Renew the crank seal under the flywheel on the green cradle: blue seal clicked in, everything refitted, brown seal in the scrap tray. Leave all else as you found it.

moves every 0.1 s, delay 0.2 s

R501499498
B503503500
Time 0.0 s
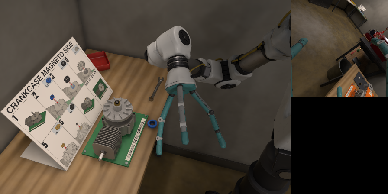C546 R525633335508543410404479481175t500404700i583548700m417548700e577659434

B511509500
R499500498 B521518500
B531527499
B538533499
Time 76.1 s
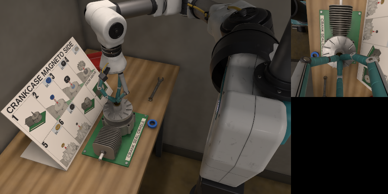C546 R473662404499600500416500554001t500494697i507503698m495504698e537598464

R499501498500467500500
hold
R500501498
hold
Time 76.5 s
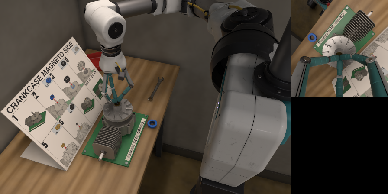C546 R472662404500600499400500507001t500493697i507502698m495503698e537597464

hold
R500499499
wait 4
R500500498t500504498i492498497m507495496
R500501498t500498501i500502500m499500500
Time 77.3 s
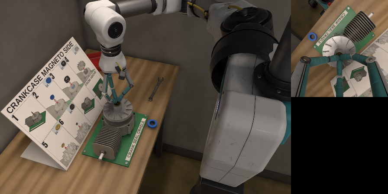C546 R472662404500600499400500507001t500493697i507502698m495503698e537597464

Rt500493502i505505502m493504501
Rt500492502i506506502m492505502
Rt500491503i506504502m492504502
Rt500491503m497501501
R502501498t500493502
R501499498500504500500t500500499i500499500m501500500
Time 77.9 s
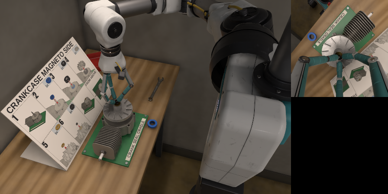C546 R472663404500600499400500507019t500484700i513508700m487507700e537597464

R501499498500524500500t500502499
R501499498500547500500t500503499
R501499499500564500500
R501498499500571500500
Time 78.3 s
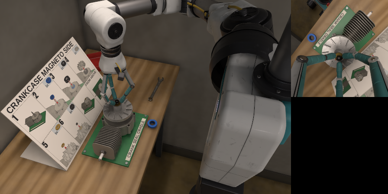C546 R472663404500600499402500522018t500484700i513507700m487507700e537598464

R500498499500573501500
R500499498500573500500
R500499498500573500500
R500499498500573500500
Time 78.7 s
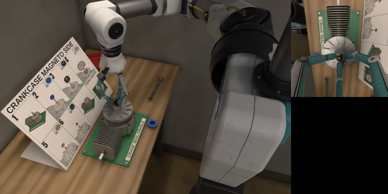C546 R472663404499600500460500592017t500485699i513507700m487507700e537599463

R501499498501573500500e501501500
R501499498501573500500
R501499498500573500500
R500499499500573500500
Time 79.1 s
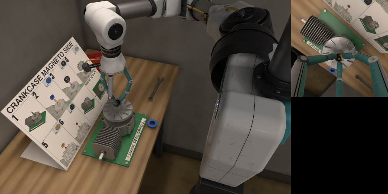C546 R472663404499600501534500594017t500485699i513507700m487508700e536601463

R500499499500574500500
R500499499500574500500
R500499498500573500500
R501499499501573500500
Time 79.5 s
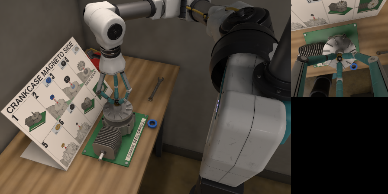C546 R472663404500600501597500523017t500485699i513507700m487508700e536603462

R501499499501573500500
R501499498500573500500e504502500
R500498498500573500500
R500499498500573500500
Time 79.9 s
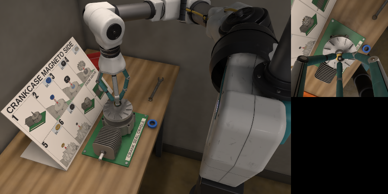C546 R472663404501600501586500450017t500485699i513507700m487508700e536605462

R501499499500573500500
R501499499500574500500t500502500i497499500m503498500
R501498499500574500500t500505500i495498500m505497500
R501499498500569500500
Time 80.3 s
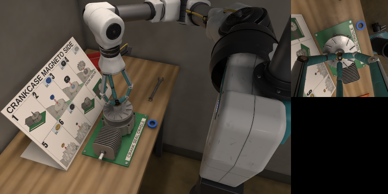C546 R472663404501600500517500402017t500485699i513507700m487508700e537606461

R500499498500549500500t500505500i500500499m505497499
R500500499500526500500t500503499i495498498m505497498
Rt500507497i489494496m509494496
R501500498500498500500i490494497m507495497
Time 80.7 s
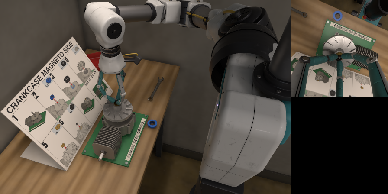C546 R472663404500600499448499415010t500489700i511506700m492505700e537608461

R501499498500478500500i491495497
R501500499500455500500i493497498m506496498
R501501499500439500500t500504499i492496497m508496497
R500501499500433500500t500505498i490495496m509495496e502491503
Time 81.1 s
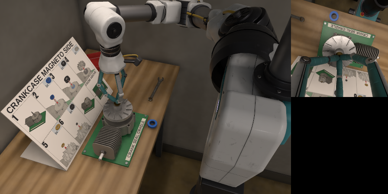C546 R472662404500600499456499410001t500493698i507503698m495503698e537608461

R500501499501431500500t500506498i489494496m510494496
R500501500501430500500t500507498i488493495m512493495
R500501500501430500500t500508497i486493494m513492494
R500501500500430500500
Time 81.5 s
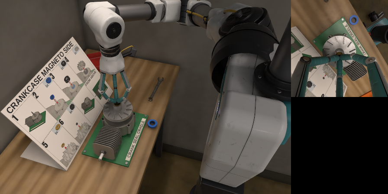C546 R473662403501600499532499405001t500493698i507504698m495503698e536605462

R500501500500430500500
R500501500500430500500
R500501500500430501500
R499501500500430501500
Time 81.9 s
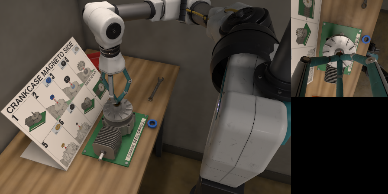C546 R473662403501600500591499459001t500494697i507504698m495504698e536604462

R499501500500430501500
R499501499501430501500
R499501499501430501500
R499501499500430500500
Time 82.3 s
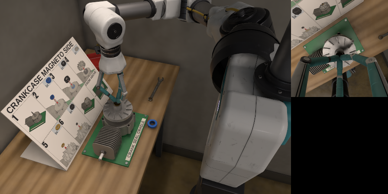C546 R473662404500600501588499548001t500494697i506504698m495504698e536602462

R499501499500430500500e506491504
R499501499500430500500
R499501499500430501500
R499501499500434500500
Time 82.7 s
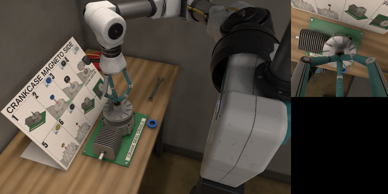C546 R473662404500600501535499594001t500494697i506504698m495504698e536600463

R499501499500453500500
R499501498500475500500
hold
hold
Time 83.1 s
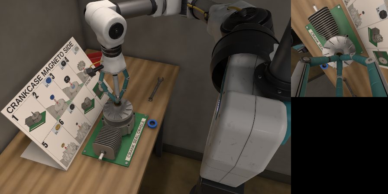C546 R473662404499600501469499595001t500493697i506504698m494503698e537599463

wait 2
R499500498
R499499498
R499498498
R499496498
R500495498500499501500
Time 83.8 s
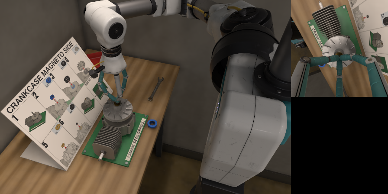C546 R473662404500600500465499594001t500493697i506504698m494503698e537599463

R500494498
R500495498
Rt500504499i492495497m509495497
hold
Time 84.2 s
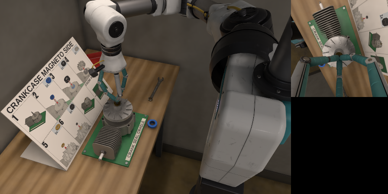C546 R472661404499600500464499593001t500493697i506503698m494503698e537598464

hold
hold
R500492498
R500484496
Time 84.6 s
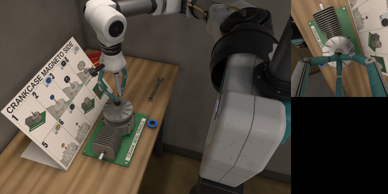C546 R472661404499600500464499593001t500492698i506503698m495502699e537598464

R498479486
R497479473
R494485458
R491492447e452506483
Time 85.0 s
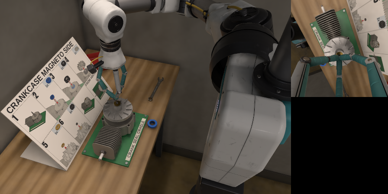C546 R472655400499600500464499593001t500492698i506503698m495502699e532598463

R490497439e445499479
R490498436e443495475
R490498435e443488472
R491499435e444489467
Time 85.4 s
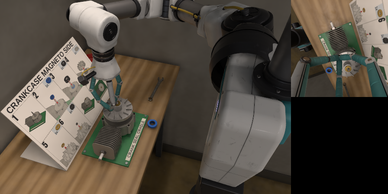C546 R468653381499600501464499593001t500492698i506503698m495502699e513598455

R491500436
R491502436499500500500e451495461
R491511439e456495459
R492522444e464502462
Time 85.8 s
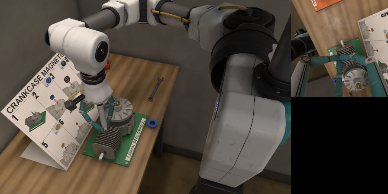C546 R465654359499600501464499593001t500492698i506503698m495502699e492595441

R494537457
R496550470t500506498i490495496m510495495
R499558484i491496496m509495496
R500561493t500507498i490495496m511494495
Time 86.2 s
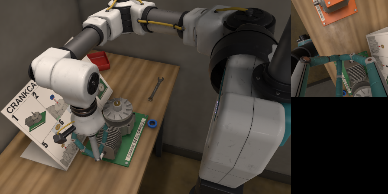C546 R462665343499600501464499593001t500492698i506503698m495503699e482599429

R501561498t500508497i488494495m513493494
R501559499t500509497i487493494
R501552499
R501544499t500507497i490495495m511494495
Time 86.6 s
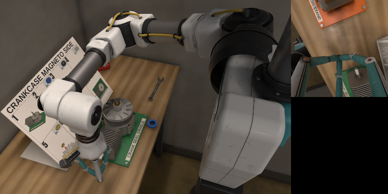C546 R462686342499600500464500593001t500493698i506503698m495503699e484610427

R501533499i489494495m512494495
R501523499
R500512499
Rm511494495
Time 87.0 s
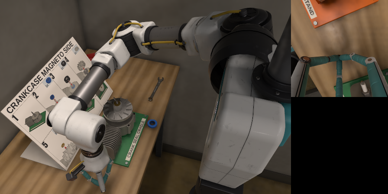C546 R462700342499600500464500593001t500492698i506503698m495503699e487616426

Rt500503499i493497497m507497497
Rt500496501i502502500m498502500
Rt500492502i507505501m492505501
Rt500491502i509506502m491506501
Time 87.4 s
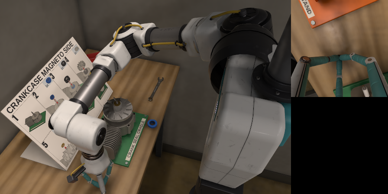C546 R462701342499600500464500593001t500492698i506503698m495503698e487616426

Ri507504501
Rt500498500
hold
hold
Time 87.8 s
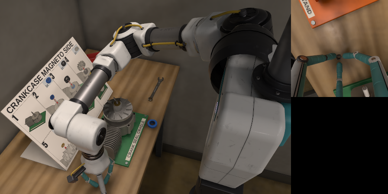C546 R462701342499600500464500593021t500483700i515508699m486508699e487616426

hold
R501487499t500494500i505503500m495503500
R501473499t500493500i506504500m494503500
R500457499i505503500
R500447499
R501440498m499501500
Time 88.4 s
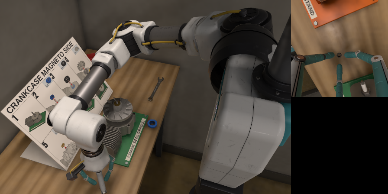C546 R462693342499600500464500593033t500477700i520512699m480511700e486613427

R501437500
R502436505
R503438513
R505446526
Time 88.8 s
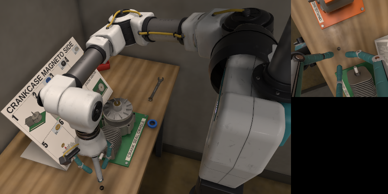C546 R462672342498600500464500593035t500476700i520512699m479512700e483603429

R508457539
R510471551
R511483558
R512492561
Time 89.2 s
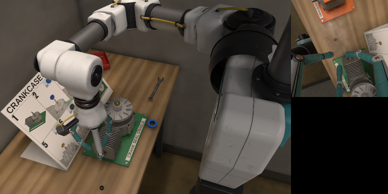C546 R465656357498600499464500593035t500476700i520512699m479512700e490594439

R512497562
R512499562
R512499561
R511499559
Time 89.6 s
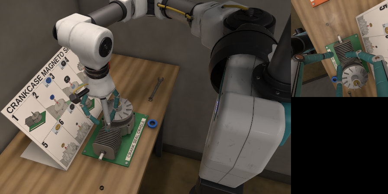C546 R468655379499600499464500593035t500476700i520512699m479512700e509591454

R510500556
R509502549
R508506540
R505514525
